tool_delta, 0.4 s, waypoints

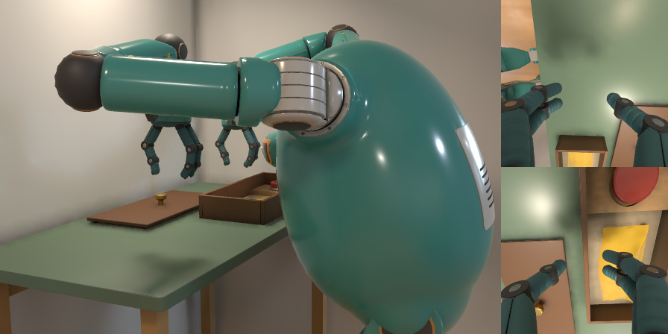R -38 258 1757, 0 100 0, 90 0 -43, 48, tips 0 -33 146, 12 32 147, -12 32 147. L -163 206 1292, 0 100 0, -90 0 44, 60, tips 0 39 145, 12 -38 146, -12 -38 146. Base. Camera 377, 0 16 99, 100 1 0

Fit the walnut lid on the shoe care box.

R370397502500500500498t500501500i500499500m500498499 L500500500500500500501t500500500i500500500m500500500 B500500500
